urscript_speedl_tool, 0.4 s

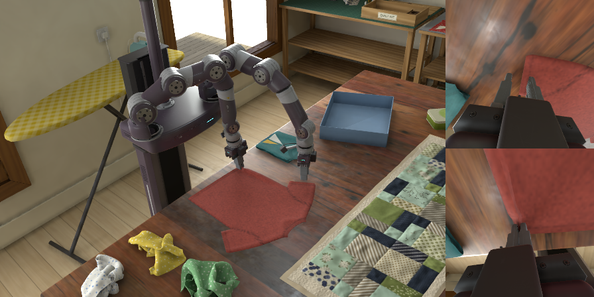R -24 1191 1605, 11 99 3, -72 10 -69, 5. L 247 1171 1483, 1 100 -1, -28 0 -96, 32. Base. Camera 1214, -5 56 83, 100 9 0

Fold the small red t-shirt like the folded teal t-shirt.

speedl(in_tool([0.001, 0.009, -0.014, 0.40, -0.02, -0.01]), a=5) # right
rq_move(239) # right
speedl(in_tool([0.001, 0.000, 0.001, 0.00, 0.00, 0.00]), a=5) # left
rq_move(168) # left
set_base([0.000, 0.000, 0.000])
